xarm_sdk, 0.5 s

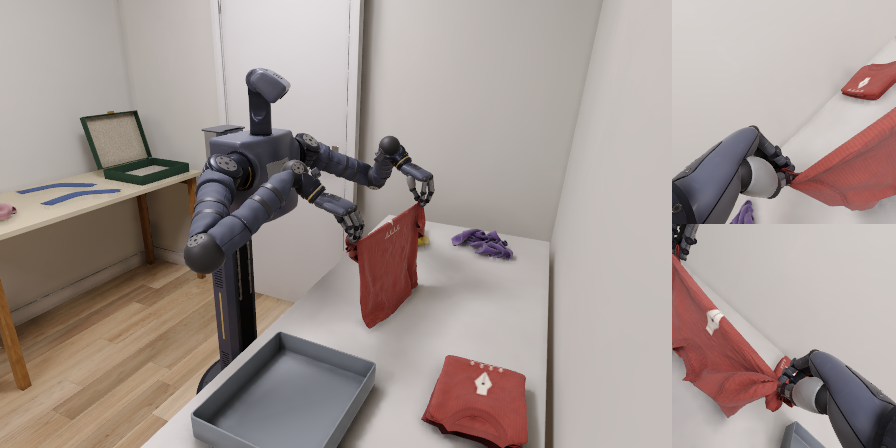R 465 -172 285, 23 5 -97, 95 20 24, 0, tips 17 57 121, 21 71 125, 3 63 125, -13 62 122, -27 64 109. L 552 197 292, 24 -5 -97, -95 17 -24, 0, tips 13 -41 124, 21 -50 126, 2 -48 126, -13 -47 122, -28 -49 109. Base. Camera 939 -1148 742, -43 82 -36, 88 47 2
right.set_servo_cartesian([465.4, -172.3, 285.4, 166.2, -0.1, 102.0])
right.set_gripper_position(0)
right.move_thumb(16.8, 57.1, 121.2)
right.move_index(20.9, 71.3, 125.4)
right.move_middle(3.2, 63.2, 125.4)
right.move_ring(-12.6, 62.0, 121.8)
right.move_little(-27.4, 63.8, 109.3)
left.set_servo_cartesian([551.6, 196.7, 292.3, -166.0, -0.1, -100.4])
left.set_gripper_position(0)
left.move_thumb(12.8, -40.7, 124.1)
left.move_index(21.4, -50.0, 125.6)
left.move_middle(2.4, -48.0, 125.9)
left.move_ring(-12.5, -46.8, 122.0)
left.move_little(-27.8, -48.9, 109.2)
base.move(0.0, 0.0, 0.0)

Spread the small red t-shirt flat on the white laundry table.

right.set_servo_cartesian([470.0, -196.4, 352.1, 157.7, -0.4, 107.1])
right.move_thumb(18.6, 77.4, 109.3)
right.move_index(20.1, 54.7, 121.2)
right.move_middle(4.0, 54.7, 122.3)
right.move_ring(-12.6, 61.9, 121.9)
right.move_little(-27.3, 63.8, 109.4)
left.set_servo_cartesian([511.6, 209.3, 354.0, -158.0, -0.5, -105.9])
left.move_thumb(18.9, -71.1, 109.1)
left.move_index(19.1, -32.3, 117.6)
left.move_middle(4.9, -38.8, 121.1)
left.move_ring(-12.5, -47.1, 122.0)
left.move_little(-27.7, -49.6, 109.2)
